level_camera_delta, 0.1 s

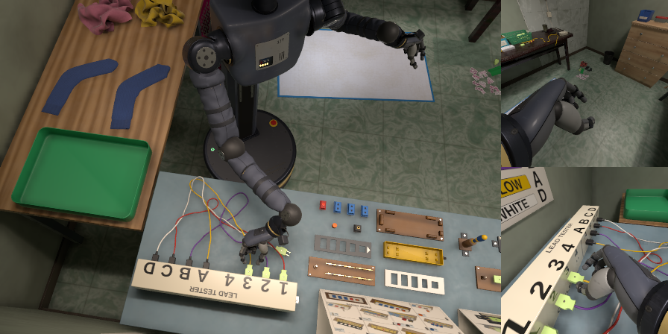R 35 1289 209, -6 77 -63, -99 2 11, 15, tips 14 28 124, 15 72 125, 7 44 65, -10 42 58, -22 41 52. L 667 1136 937, 48 78 -40, -64 0 -77, 21, tips 15 -22 124, 16 -73 126, 7 -43 74, -10 -41 66, -22 -39 60. Base. Camera 1383, 2 92 40, 100 -2 0

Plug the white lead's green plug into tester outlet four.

R508481516500484500506t501495500i500501500m499500506r500499506l501499505 L500500500500500500501t500500501i500500500m500500500r500500500l500500500 B500500500
